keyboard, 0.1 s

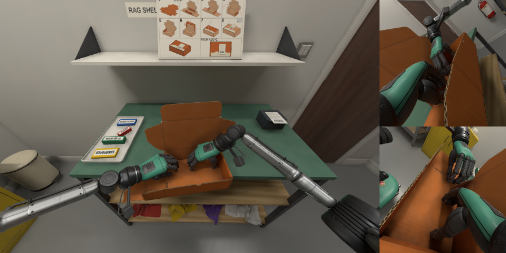R 56 485 316, -1 100 4, -100 -1 -6, 79, tips 15 -2 125, 21 93 125, 4 90 125, -12 95 122, -27 95 107. L -72 475 290, 44 81 39, -75 57 -33, 13, tips 15 -33 124, 21 -61 125, 4 -61 125, -13 -61 121, -27 -64 109. Base. Head 0 33. Camera 1322, 0 63 78, 100 0 0

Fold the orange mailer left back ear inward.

R> x15 thumb 0 -3 0 index 0 2 1 L> d6 f1 w7 i1 j1
